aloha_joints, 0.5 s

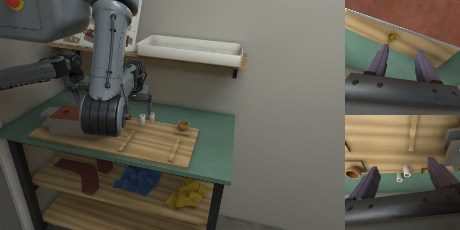R joints -37 7 -11 131 10 -76 -8, 276 -199 160, 29 5 -96, -19 98 0, 94. L joints -10 5 -25 106 15 -82 25, 385 112 110, 21 -6 -97, -23 97 -11, 52. Torso joints 772. Base. Camera -605 -541 651, 86 18 -47, 24 -97 5
[-0.181, 0.089, -0.441, 1.851, 0.254, -1.424, 0.437, 0.55, -0.649, 0.115, -0.197, 2.294, 0.166, -1.333, -0.141, 1.00, 0.772, 0.000, 0.000, 0.000]

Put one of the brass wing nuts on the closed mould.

[-0.035, -0.003, -0.460, 1.617, 0.413, -1.474, 0.638, 0.55, -0.648, 0.115, -0.198, 2.294, 0.167, -1.333, -0.140, 1.00, 0.772, 0.000, 0.000, 0.000]
